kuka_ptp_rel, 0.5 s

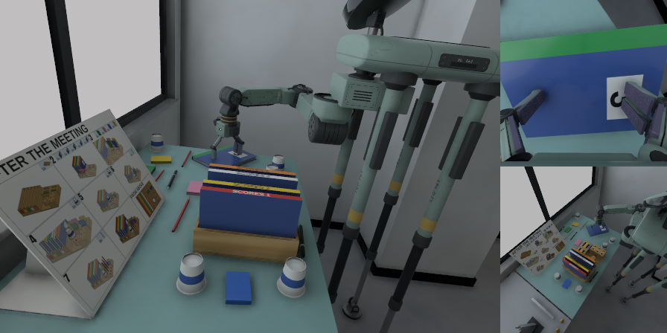R joints 85 95 -86 127 -84 91 84, 580 -140 798, 0 0 -100, -67 -74 0, 116. Torso joints 585. Base. Camera 460 983 1269, 1 -91 -41, -99 -6 10

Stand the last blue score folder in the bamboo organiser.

PTP_REL {A1 2.00, A2 0.59, A3 -0.33, A4 0.29, A5 0.39, A6 -0.63, A7 11.78}
GRIP(115.1)
